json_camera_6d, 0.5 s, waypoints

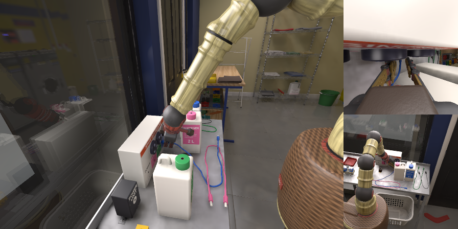R -14 135 812, -9 47 88, 15 -86 48, 28. Camera 539, -5 -90 -44
{"arm": {"position": [-0.014, 0.135, 0.812], "rotation": [-0.985, -0.174, -0.004, 0.150, -0.864, 0.481], "gripper": 0.028}}

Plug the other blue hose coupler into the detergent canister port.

{"arm": {"position": [0.051, 0.044, 0.682], "rotation": [-0.940, -0.257, 0.223, 0.340, -0.741, 0.579], "gripper": 0.028}}
